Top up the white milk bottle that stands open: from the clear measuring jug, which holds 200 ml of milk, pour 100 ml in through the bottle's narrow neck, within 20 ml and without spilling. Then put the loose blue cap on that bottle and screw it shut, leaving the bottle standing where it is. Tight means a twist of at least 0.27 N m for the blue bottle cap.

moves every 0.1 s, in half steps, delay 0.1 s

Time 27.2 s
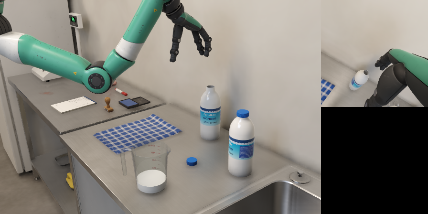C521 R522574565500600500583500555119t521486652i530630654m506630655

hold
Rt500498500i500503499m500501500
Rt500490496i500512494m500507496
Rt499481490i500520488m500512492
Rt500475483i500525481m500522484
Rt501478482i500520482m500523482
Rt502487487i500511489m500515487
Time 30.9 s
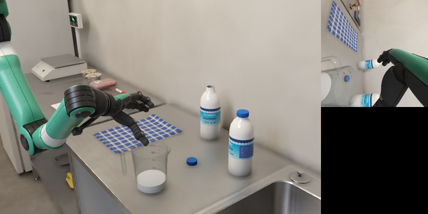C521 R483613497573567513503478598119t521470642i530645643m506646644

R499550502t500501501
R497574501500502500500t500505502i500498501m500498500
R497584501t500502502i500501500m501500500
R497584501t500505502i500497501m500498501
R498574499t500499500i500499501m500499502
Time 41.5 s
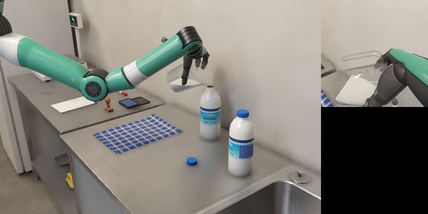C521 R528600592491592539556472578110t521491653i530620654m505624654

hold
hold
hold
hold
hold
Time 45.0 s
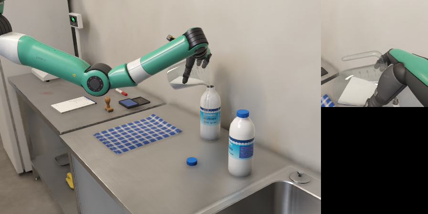C521 R529598592482588544557473577110t520491653i530620654m506624655

R501498498503500504500
hold
R501496498
hold
R500498500501500503500
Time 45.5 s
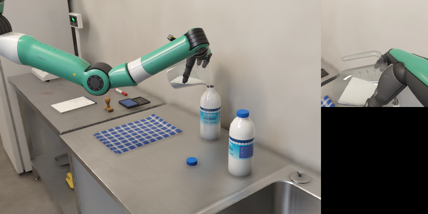C521 R529597591481587545558473577110t520491653i530620654m506624655

R500498500
R500496500501500503500
R501496498
R501498498502500501500t501534504i499483502m500480501
R501498498502500501500
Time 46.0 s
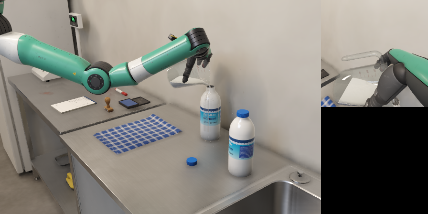C521 R529597591480587545558473577110t520491653i530620654m506624655

R500498500501500503500
R500496500501500503500
R500496500501500503500
R501496498
R501496498502500501500
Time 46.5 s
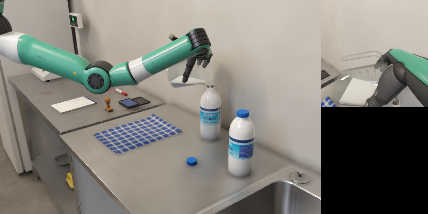C521 R529597591478586546558474577110t521491653i529620654m505624655

R501496498504500502500
hold
R500498500501500503500
R500498500
R502496501501500503500
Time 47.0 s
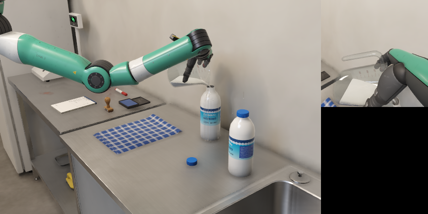C521 R529597591477585547559473576110t521491653i529620654m505624655

hold
R501498498
R501498498501500503500
hold
hold
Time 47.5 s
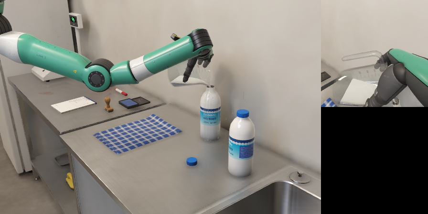C521 R530597591476585548559474576110t521491653i529620654m505624655

R500498500502500501500
R501498498503500504500
hold
hold
R500496500
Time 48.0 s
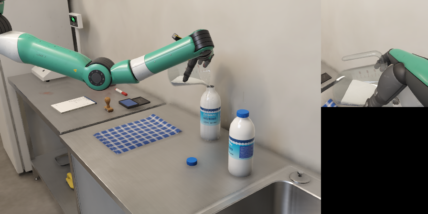C521 R530596591474584549560474576110t521491653i529620654m505624655

hold
hold
hold
hold
hold
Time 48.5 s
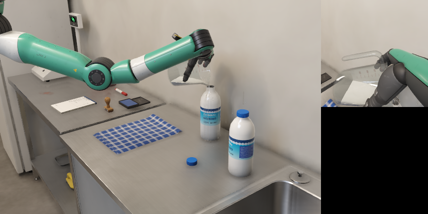C521 R530596591474584549560474576110t521491653i529620654m505624655

R498500499499500497500
R497500501497500496500
R495502504497500494500
R493504505495500488500
R491506504491500486500
